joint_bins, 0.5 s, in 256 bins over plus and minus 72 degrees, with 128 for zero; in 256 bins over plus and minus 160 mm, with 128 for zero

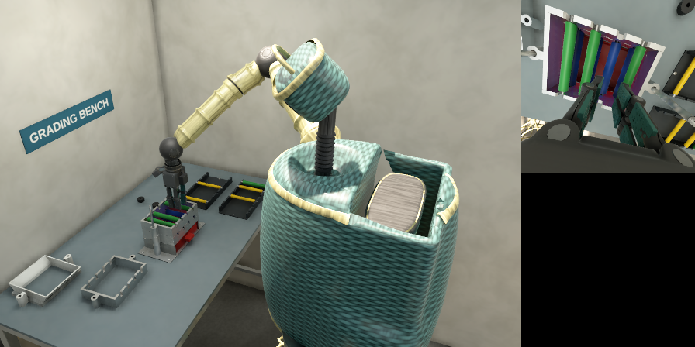R joints 127 38 34 111 110 53 48, 698 -243 164, 0 1 -100, 5 -100 -1, 27. Torso joints 700. Base. Camera -201 869 1084, 38 -78 -50, -90 -43 -1

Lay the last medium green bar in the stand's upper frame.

137 147 116 134 120 130 117 61 128 128 128 128
